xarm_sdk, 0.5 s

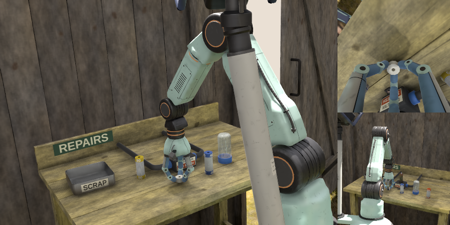R 395 -44 845, -1 0 -100, 100 5 -1, 24, tips 0 -21 146, 17 9 146, -16 10 146. Base. Camera -421 810 1426, 67 -68 -28, -72 -69 -7
arm.set_servo_cartesian([395.1, -44.4, 844.6, -179.4, 0.1, 92.9])
arm.set_gripper_position(141)
arm.move_thumb(0.0, -20.6, 146.0)
arm.move_index(16.7, 9.5, 145.7)
arm.move_middle(-16.4, 10.3, 146.1)
base.move(0.0, 0.0, 0.0)

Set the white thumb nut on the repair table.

arm.set_servo_cartesian([395.1, -44.4, 837.3, -179.5, 0.1, 93.0])
arm.set_gripper_position(51)
arm.move_thumb(0.0, -11.3, 142.0)
arm.move_index(4.7, 3.4, 139.7)
arm.move_middle(-4.1, 2.4, 139.9)
